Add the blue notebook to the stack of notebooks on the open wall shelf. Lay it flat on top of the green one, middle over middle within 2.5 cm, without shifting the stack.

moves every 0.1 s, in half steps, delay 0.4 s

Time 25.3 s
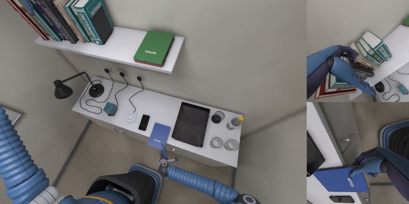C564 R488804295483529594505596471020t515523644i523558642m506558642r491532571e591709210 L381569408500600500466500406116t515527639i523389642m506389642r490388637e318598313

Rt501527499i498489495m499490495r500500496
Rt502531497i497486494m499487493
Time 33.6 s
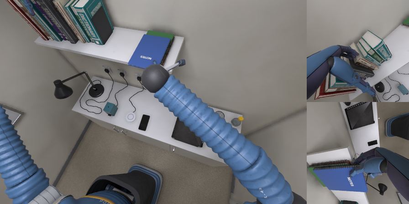C564 R491622360484526595506597475015t514527645i524557643m506557643r491536557e572614226 L381569408500600500466500406116t515527639i523389642m506389642r490388637e318598313

Rt501492499i500505500r500498506
R500496492t501498499r500499507e498496501
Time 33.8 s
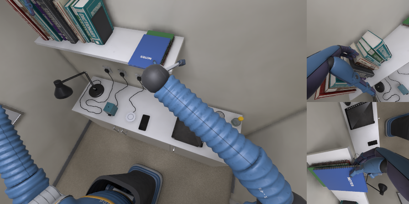C564 R491623360484526595506596474016t514527646i524558642m506558642r491536557e572614227 L381569408500600500466500406116t515527639i523389642m506389642r490388637e318598313

R494496483m501500500r500498506
R484496471498502499500r500498505
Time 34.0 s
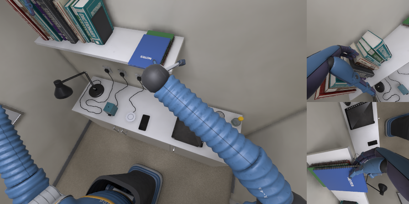C564 R491623360484526595506596474031t514519646i524566642m506565642r491534562e572614227 L381569408500600500466500406116t515527639i523389642m506389642r490388637e318598313

R477496458
R467492453496504501500e492484494
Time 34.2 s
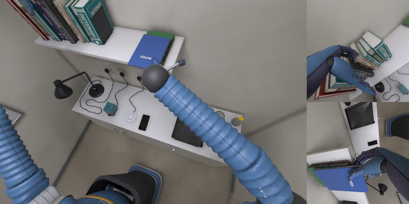C564 R491623360484526595506596474036t515516645i524566642m506566643r491533565e571613226 L381569408500600500466500406116t515527639i523389642m506389642r490388637e318598313

R458488457492506502500e480474503
R450482474490508501500e466468521
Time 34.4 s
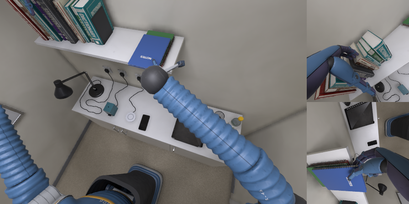C564 R490623357485527595506596474035t515516645i524566642m506566643r491532569e571612225 L381569408500600500466500406116t515527639i523389642m506389642r490388637e318598313

R447474503490508501500e453466541
R454472522490508501500e448468547
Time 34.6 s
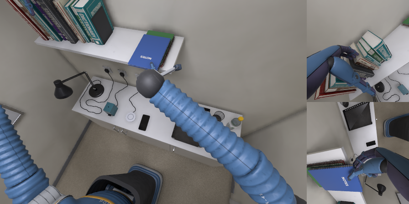C564 R486622353486528595506596472035t515517645i524566642m507566643r491531570e571610224 L381569408500600500466500406116t515527639i523389642m506389642r490388637e318598313

R464476522492506500500
R479484514496506499500
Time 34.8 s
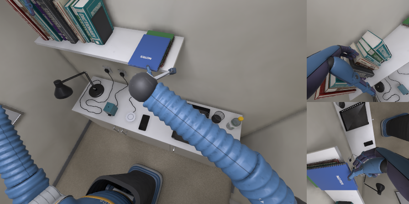C564 R481621349488532594505595469035t515517645i524566642m507566643r491531570e568607225 L381568408500600500466500406116t515527639i523389642m506389642r490388637e318598313

R492488502
R501494496500500500500
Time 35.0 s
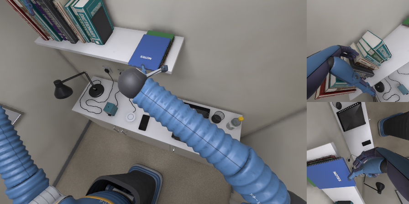C564 R475618353492536593503593464035t515517645i524566642m507566643r491531570e562603230 L381569408500600500466500406116t515527639i523389642m506389642r490388637e318598313

hold
hold
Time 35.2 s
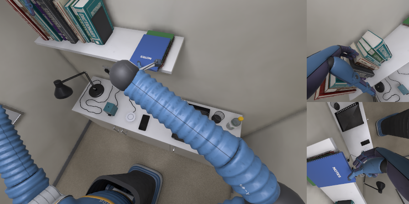C564 R473617354494537593503593463035t515517645i524566642m507566643r491531570e558601232 L380569409500600500466500406116t515527639i523389642m506389642r490388637e318598313

R500498508
R500498523
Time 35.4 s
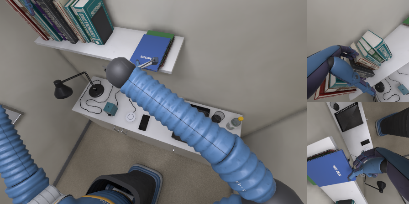C564 R473617354494537593503593463035t515517645i524566642m507566643r491531570e558600233 L380569408500600500466500406116t515527639i523389642m506389642r490388637e318598313

R509498535
R519496543e491510523
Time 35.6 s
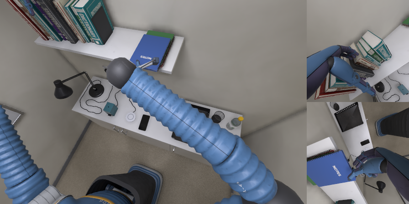C564 R473617354493537593503593463035t515517645i524566642m507566643r491531570e558600233 L381568408500600500466500406116t515527639i523389642m506389642r490388637e318598313

R526496545e491510523
R527496540e491510523
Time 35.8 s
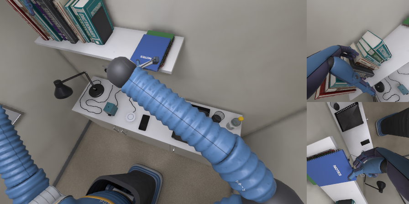C564 R473617356493537592503593463035t515517645i524566642m507566643r491531570e557601235 L381569408500600500466500406116t515527639i523389642m506389642r490388637e318598313

R519496524
hold
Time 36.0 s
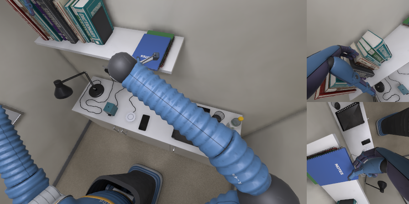C564 R474617362493538592503593462034t515517645i523566642m507566643r491531570e556601237 L380569408500600500466500406116t515527639i523389642m506389642r490388637e318598313

Ri500499501
hold
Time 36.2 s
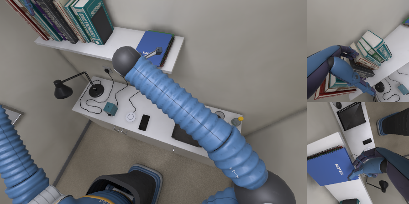C564 R477617366493538592503593462035t515517645i523566642m507566643r491531570e555602239 L380569408500600500466500406116t515527639i523389642m506389642r490388637e318598313

R500498494t500498500i500501500m500502500
R495496483t500494499i500506499m500506499
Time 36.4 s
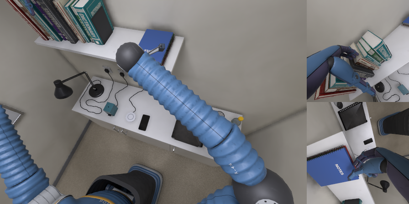C564 R478617368493538592503593462035t515517645i523566642m507566643r491531570e555602239 L381569408500600500466500406116t515527639i523389642m506389642r490388637e318598313

R493494467t500491499i500509499m500509499
R490490445t500490499i500511500m500510500
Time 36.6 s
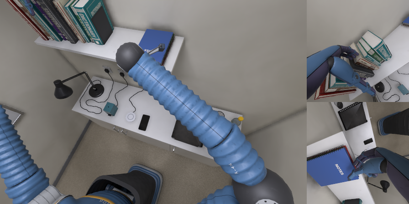C564 R478617368493538592503593463034t515517645i524566643m507566643r491531570e555602239 L380569408500600500466500406116t515527639i523389642m506389642r490388637e318598313

R491486426t500488498i500511500m500511500e516492467
R494482413t500489498i500511500m500511500e521490455
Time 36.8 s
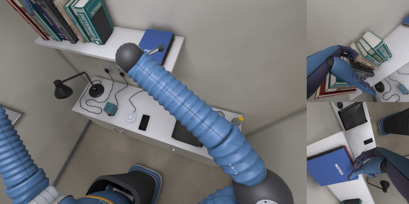C564 R477617367493537592503593463039t515514644i524568642m507568642r491531570e555602239 L380569408500600500466500406116t515527639i523389642m506389642r490388637e318598313

R500480405t500488498i500510500m500511500e527494452
R504480406t500488498i500510500m500510500e528496449
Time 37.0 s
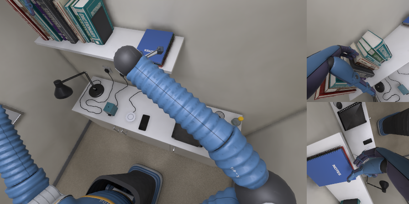C564 R476616362493537593503593463051t515509644i524575642m507575642r491531570e557602236 L380569408500600500466500406116t515527639i523389642m506389642r490388637e318598313

R509480409t500489501i500510500m500510500e528498449
R513482416t500489499i500510500m500510500e527502452
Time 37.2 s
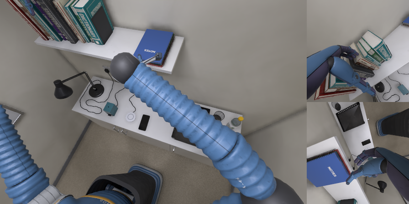C564 R475614350493537593503593463068t515501643i524584642m507584642r491531570e559600231 L380569408500600500466500406116t515527639i523389642m506389642r490388637e318598313

R512482427t501498501e524504459
R510486444t500495498e517504469
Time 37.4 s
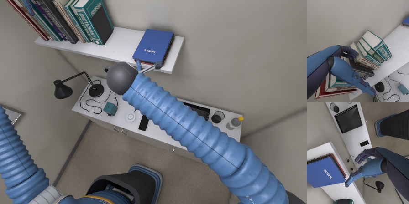C564 R475613343493537593503593463080t515494642i524589642m507589642r491531570e563600224 L380568408500600500466500406116t515527639i523389642m506389642r490388637e318598313

R508488461
R503494479
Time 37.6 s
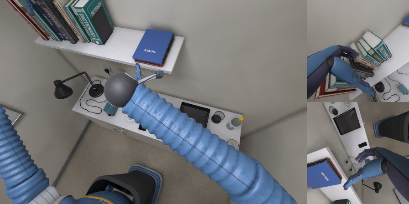C564 R477611334493537593503593463092t515488643i524595642m507596642r491531570e566599218 L380569408500600500466500406116t515527639i523389642m506389642r490388637e318598313

Rt500498499
hold
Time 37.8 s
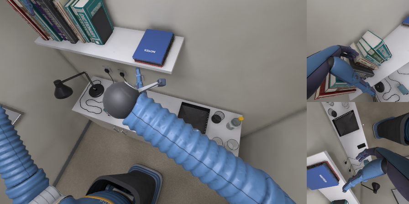C564 R478610327493537593503593463096t516487643i524598642m507599642r491531570e568599214 L381569408500600500466500406116t515527639i523389642m506389642r490388637e318598313

hold
R501496496
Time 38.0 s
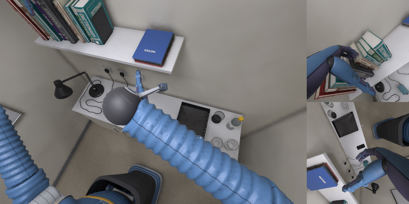C564 R478609325493537593503593463100t515484641i524598642m507599642r491531570e568600213 L381569408500600500466500406116t515527639i523389642m506389642r490388637e318598313

hold
hold
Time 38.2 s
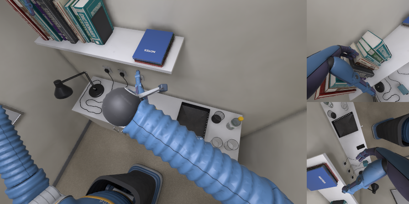C564 R478609325493537592503593463100t515484641i524598642m507599642r491531570e568600213 L381569408500600500466500406116t515527639i523389642m506389642r490388637e318598313

hold
hold
hold
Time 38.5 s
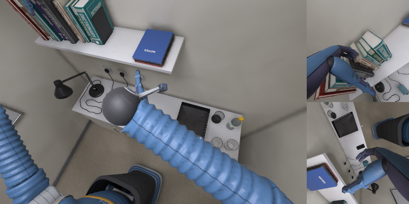C564 R478609325493537592503593463100t515484642i524598642m507599642r491531570e568600213 L381569408500600500466500406116t515527639i523389642m506389642r490388637e318598313

hold
hold
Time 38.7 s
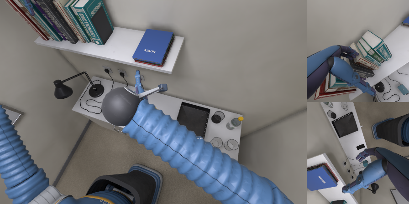C564 R478609325493537592503593463100t515484642i524598642m507599642r491531570e568600213 L381569408500600500466500406116t515527639i523389642m506389642r490388637e318598313

hold
hold
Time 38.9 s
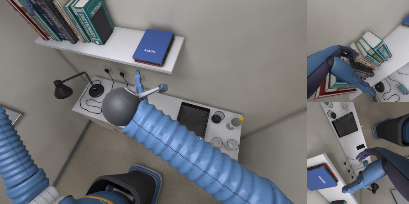C564 R478609325493537592503593463100t515484642i524598642m507599642r491531570e568600213 L381569408500600500466500406116t515527639i523389642m506389642r490388637e318598313

hold
hold
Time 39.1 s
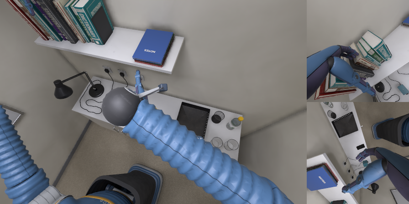C564 R478609325493537592503593463100t515484642i524598642m507599642r491531570e568600213 L381569408500600500466500406116t515527639i523389642m506389642r490388637e318598313

hold
hold
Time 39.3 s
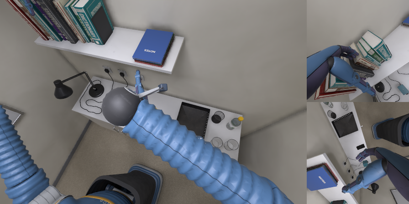C564 R478609325493537592503593463100t515484642i524598642m507599642r491531570e568600213 L381569408500600500466500406116t515527639i523389642m506389642r490388637e318598313

done
